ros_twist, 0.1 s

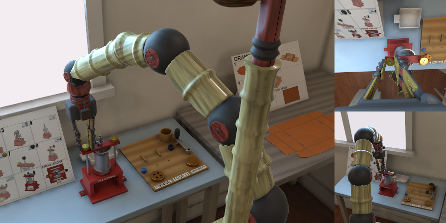R 706 74 230, -1 -1 -100, -21 -98 1, 25. Camera -304 641 1118, 61 -57 -55, -67 -74 3

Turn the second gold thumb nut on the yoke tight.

twist: {linear: {x: 0.000, y: 0.000, z: 0.000}, angular: {x: 0.00, y: 0.00, z: -2.13}}
gripper: {position: 0.000}
